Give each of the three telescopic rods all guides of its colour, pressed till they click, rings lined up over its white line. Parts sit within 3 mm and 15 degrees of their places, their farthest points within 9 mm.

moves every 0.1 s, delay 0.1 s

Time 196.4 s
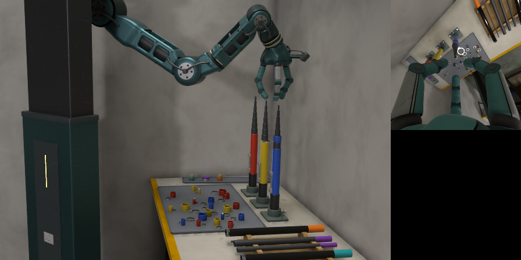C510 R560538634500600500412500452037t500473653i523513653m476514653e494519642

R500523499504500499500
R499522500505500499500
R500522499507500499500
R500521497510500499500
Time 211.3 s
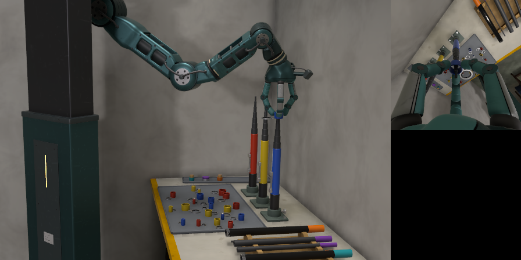C510 R562553633500600500409500459024t500479651i518510651m483510652e490526644

R499527499505500500500
R500517497511500499500
R500510496515500498500
R499506496518500498500i499499500
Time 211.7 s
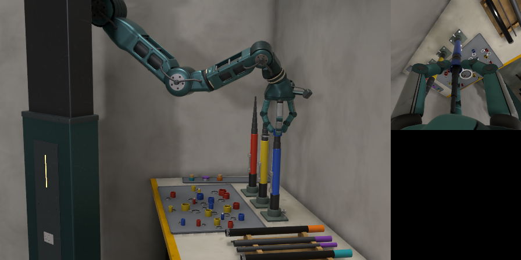C510 R562565633500600508409504459025t500479652i518510652m483510652e487529642

R499505496519500498500
R500506496518500498500
R500507497515500498500
R499508498511500498500t500501499i500499499
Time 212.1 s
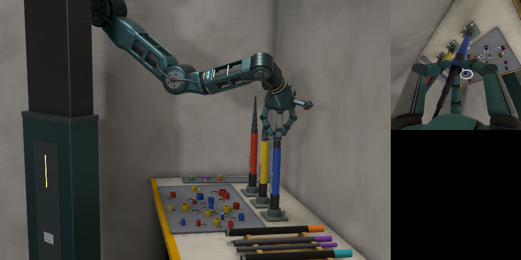C510 R562568632503594535409517462025t500479652i518510652m482510652e486526634

R500510499506500499500
R500512500
R500512500
R500510500t500501500i500499500m501499499
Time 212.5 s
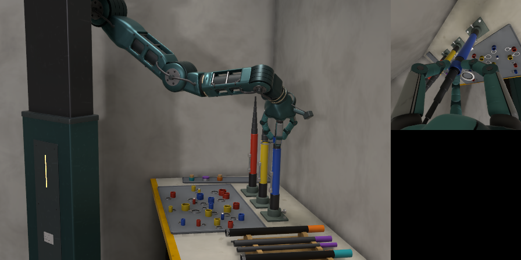C510 R562572632504589545410522464026t500478652i518510651m482510652e486525632

R500506500500500500500
R500504500501500500500t500499500i501500500m499500500
R500501500t500499500i501501500
R500499501501500500500t500498500i502501500m498501500
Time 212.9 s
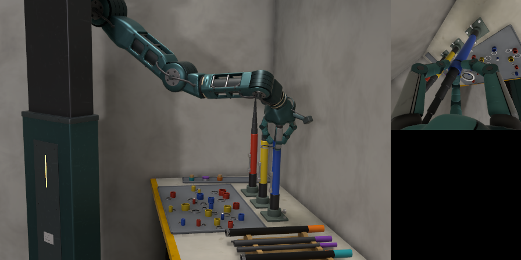C510 R562575632504589545410523464026t500478652i518510651m481511652e486524631

R500498501502500500500t500497500i503502500m498501500
R500496501t500497500i504502500m497502500
R500491501m497502500
R500488500t500498500i502501501m497502500
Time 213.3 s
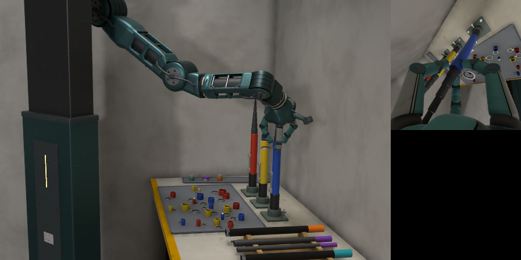C510 R562574632504588547410523464032t500475652i521512651m479512653e486524631

R500490499498500500500t500498500i502501501
R500493497495501500500t500502500i500500501m503498500
R499496498t500504500i496498500m505497500
R499497499498500500500
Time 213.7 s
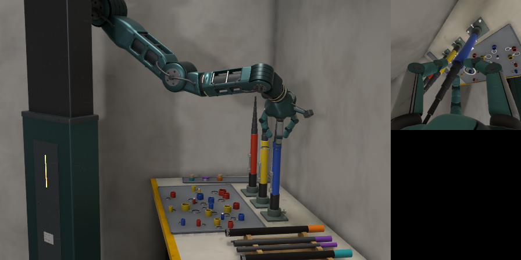C510 R562570632505590544409522464037t500473652i523513652m477513653e486525632

Rt500504500i496498500m505497500
Rt500504500i496498500m505497500
Rt500504500i496498500m505497500
Rt500504500i496498500m505497500
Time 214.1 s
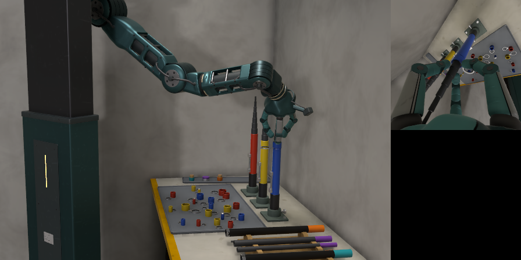C510 R562569631505591542409521464025t500479652i519511652m483510653e485525632

Rt500504500i496498500m500500499
Rt500499500i496498500m500500499
R501500500i496498500
R501501500i496498500
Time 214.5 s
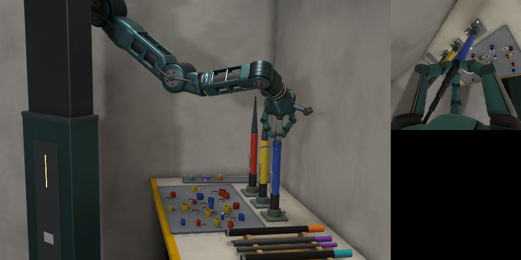C510 R562569631505591542409522464020t500481653i515508652m483510653e486525632

R500502500i496498500
R500503500i496497500
R500505500i499499499m502499499
R500508500t500503499i497498498m505497498
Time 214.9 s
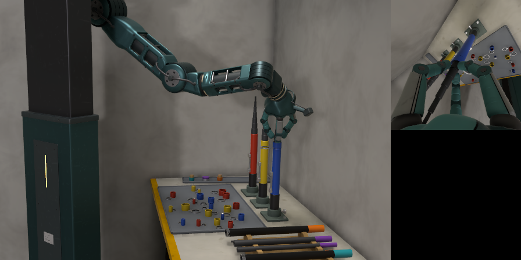C510 R562570631505591542409522464018t500480652i511506653m483510653e486525632

R500511501
R500514502
R500517503m505497498
R501519505t500502499i505503504
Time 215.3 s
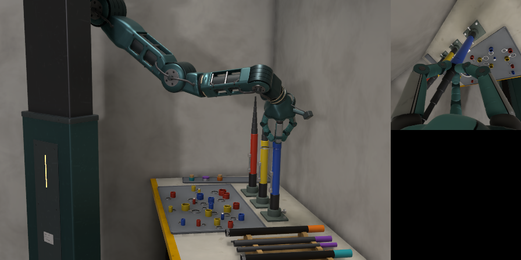C510 R562572630505591542409522464012t500481652i504502648m483510653e486525632

R501521506i505503504
R501520507500499502500
R501519508i507504506
hold
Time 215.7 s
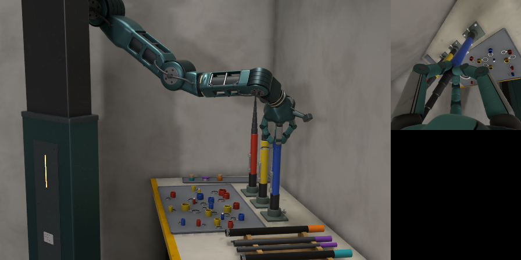C510 R562574629506590542410523464010t500481651i501500644m482511653e486523631

hold
R501501509t500504499i504503505m510494496
R501485509498500502500t500503499i503502504m507496497
R502476509490500502500t500501500i499499500m501499500
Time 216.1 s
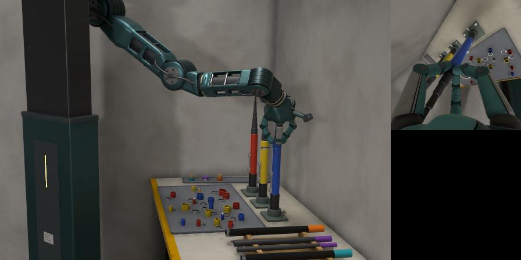C510 R562573630505591542410522463010t500482651i503501646m483510652e486524631

R501468509481500502500t500499500i495497495m497502501
R500454509475500502500t500498500i494497494m498501500
R498445510474500502500t500496500i495497495m497502500
R495442511481499500500t500496500i497498496m497502500
